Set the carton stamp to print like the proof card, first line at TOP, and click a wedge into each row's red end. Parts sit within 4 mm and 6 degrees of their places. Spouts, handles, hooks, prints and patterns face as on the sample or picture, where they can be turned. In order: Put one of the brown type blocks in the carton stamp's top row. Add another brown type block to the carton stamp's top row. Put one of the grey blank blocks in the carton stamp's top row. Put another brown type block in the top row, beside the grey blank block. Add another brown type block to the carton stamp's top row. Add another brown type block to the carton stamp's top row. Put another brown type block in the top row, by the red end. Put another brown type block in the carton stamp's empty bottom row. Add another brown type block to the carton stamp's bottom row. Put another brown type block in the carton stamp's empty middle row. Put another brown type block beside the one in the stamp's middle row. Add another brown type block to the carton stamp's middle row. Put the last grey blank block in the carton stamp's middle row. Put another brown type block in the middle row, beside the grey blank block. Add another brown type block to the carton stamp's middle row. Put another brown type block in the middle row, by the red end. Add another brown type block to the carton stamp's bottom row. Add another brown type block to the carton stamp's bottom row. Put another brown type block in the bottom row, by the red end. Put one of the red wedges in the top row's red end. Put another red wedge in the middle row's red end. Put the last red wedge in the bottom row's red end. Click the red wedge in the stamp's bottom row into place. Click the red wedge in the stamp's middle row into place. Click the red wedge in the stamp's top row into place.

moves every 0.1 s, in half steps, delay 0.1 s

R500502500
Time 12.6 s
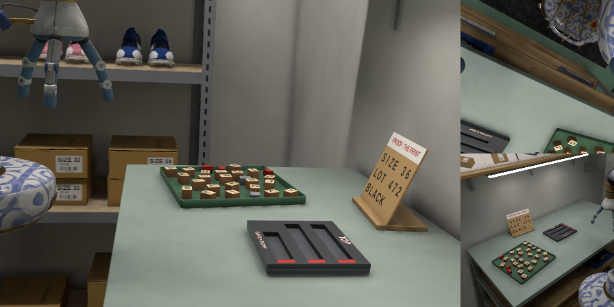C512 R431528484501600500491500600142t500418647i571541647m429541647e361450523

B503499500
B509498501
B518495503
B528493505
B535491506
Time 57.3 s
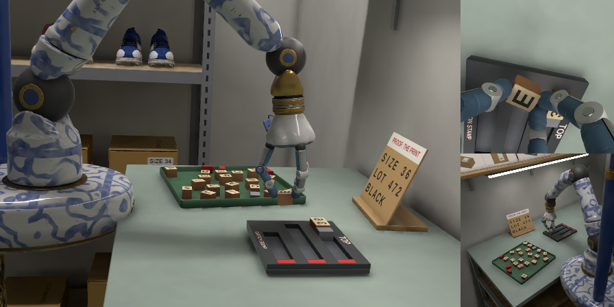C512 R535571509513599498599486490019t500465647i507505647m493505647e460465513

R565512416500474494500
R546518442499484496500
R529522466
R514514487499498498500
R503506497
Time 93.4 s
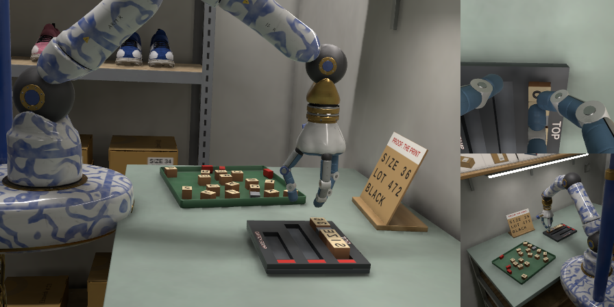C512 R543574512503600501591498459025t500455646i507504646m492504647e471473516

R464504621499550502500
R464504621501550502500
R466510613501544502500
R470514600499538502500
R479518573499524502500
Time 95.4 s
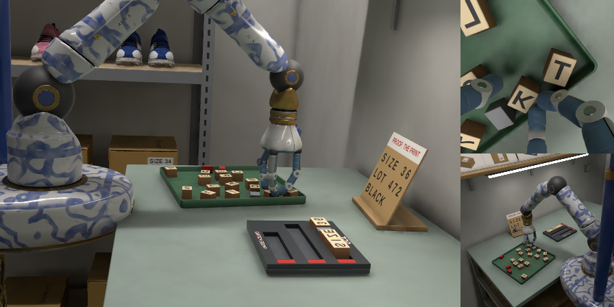C512 R530583557499600500554500416025t500455646i507504646m492504647e467474541

R493502511
R497504505
R500506500
R501510498
R500510500
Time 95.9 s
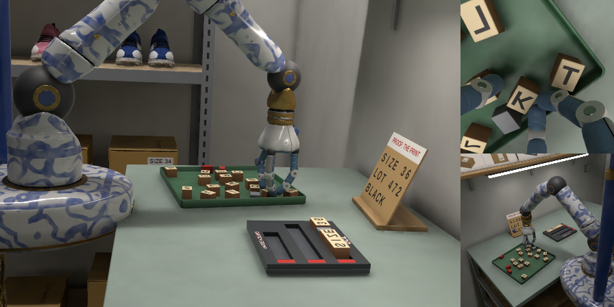C512 R529584559500600500554500416025t500455646i507504646m492504647e467473541

hold
R500504500
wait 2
Rt500511500
Rt500515500
hold
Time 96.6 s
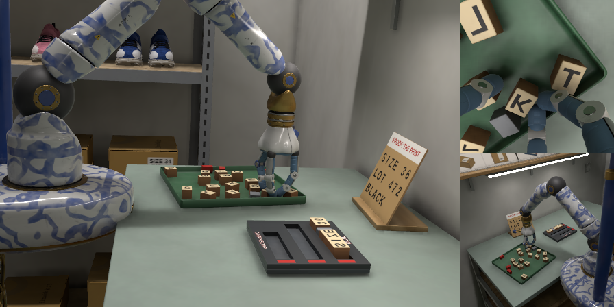C512 R529585559499600500554500416024t500457646i507504646m492504647e467474542

hold
Rt500503500
Rt500504500i500499500m502499499
Rt500505500
Rt500507499i499498500m503498498
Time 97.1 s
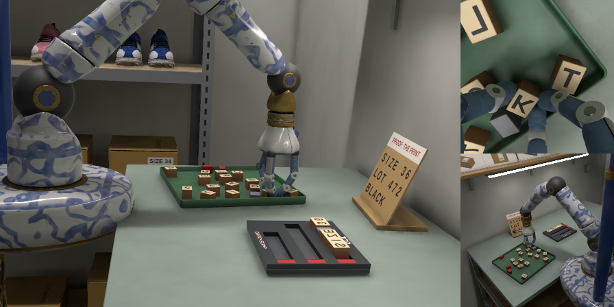C512 R529585559499600500554500416016t500469647i507505647m492505647e467474542

Ri499497500m503497498
Rt500506498i498496500m504496498
Rt500506497i497495498m503495497
hold
R500500500
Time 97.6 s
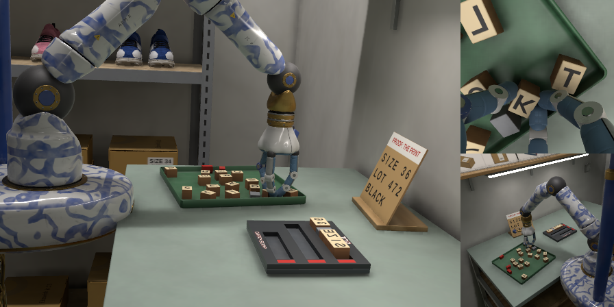C512 R529585559499600500554500416015t500471647i507505648m493505647e467474542

R498484499
R499464498
R500454492500494500500
R498454483500488500500
R495462470500474500500
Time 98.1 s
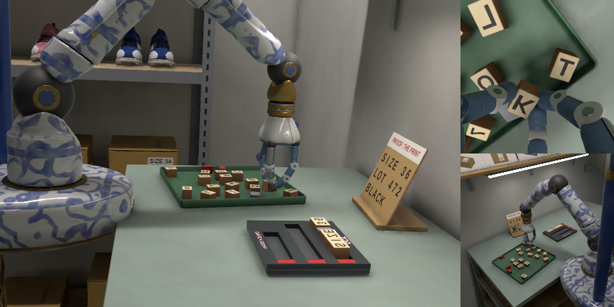C512 R529578558500600500556500417015t500470646i507504647m493504646e464471540

R495472457498458501500
R494484451497442503500
R493492449497432503500
R491496446495426503500
R493498447495424503500
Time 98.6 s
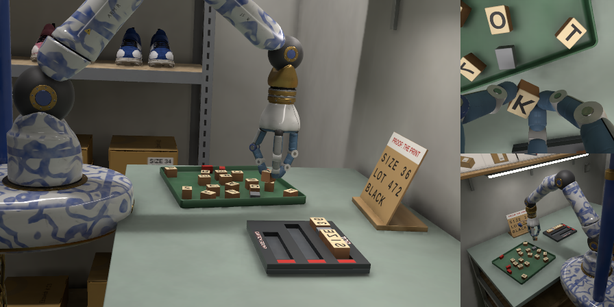C512 R527571546499600498586500448015t500470646i507504647m493504646e461466532

R493502447496424501500
R492504444496422501500
R491502446496422501500
R491502446496422499500
R491504446496422499500
